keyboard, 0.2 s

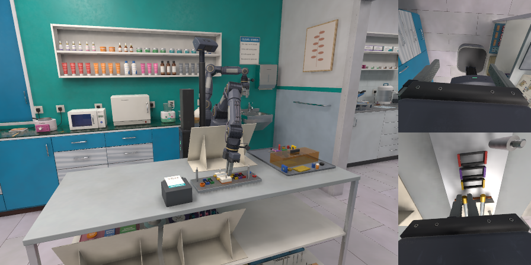R 153 490 1113, -14 99 -4, 33 0 -94, 11. L 417 152 2079, 0 100 0, 26 0 -97, 110. Base. Camera 537, 0 23 97, 100 1 0

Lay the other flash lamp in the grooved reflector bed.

R> r1 z11
